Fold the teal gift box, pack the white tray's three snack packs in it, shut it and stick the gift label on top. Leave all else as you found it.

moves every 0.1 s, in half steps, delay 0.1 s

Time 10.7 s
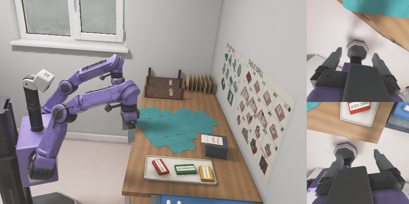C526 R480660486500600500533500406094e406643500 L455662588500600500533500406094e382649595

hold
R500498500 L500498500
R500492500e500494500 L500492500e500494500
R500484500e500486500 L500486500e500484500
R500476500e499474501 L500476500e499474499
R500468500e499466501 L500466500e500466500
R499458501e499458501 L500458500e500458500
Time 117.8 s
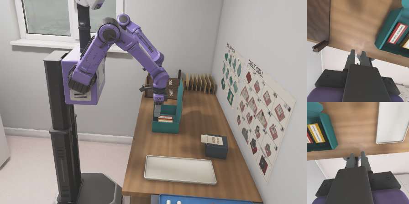C526 R514662541500600500503500400020e456551519 L514671661499600500506500400020e454567690

R500500500
hold
hold
R514476535504476493496 L515486495493526493506
R528454572509452484493 L531474490485552484511
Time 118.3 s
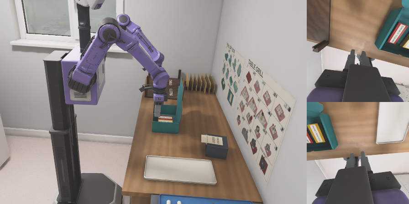C526 R515661542500600500505500400020e456551519 L514671661499600499504499400020e453567691

R541434603513432477500 L545462484479574478500
R543428613515426475497 L545460484478580474516
R543426616515424475500 L546458483478582474500e480562563
R544426614516424477500 L547458481478582474522e485566557
R543426613516424477500 L546458480478582474500
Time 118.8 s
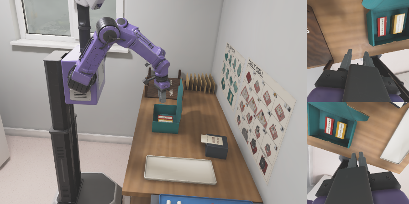C526 R522649561512599511549504413010e455551517 L522664658510598483456489411042e449574701

R543426613516424477490 L546460483478582474505
R544428611517424475500 L545464484478584474500
R547432609517424475500 L545470484478584474503
R562444592517424475500 L559474483476582475500
R582460576515426475500 L579482483476582475500
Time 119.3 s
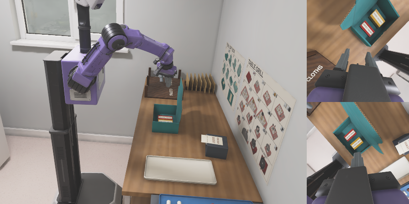C526 R533633586517593532590499456000e465558513 L533656654509591459409491459050e452587707

R607482550516428477500 L607500484478580477500
R618502525515434478500 L621520484479574475500
R595512506511454485500 L596526488484552482500
hold
L515506495497510494500
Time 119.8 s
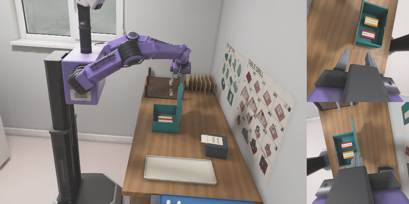C526 R551632592512588545599489494000e478572515 L552658651499584446400500502050e469596696

hold
R494496500501500499500 L494496500
hold
hold
hold
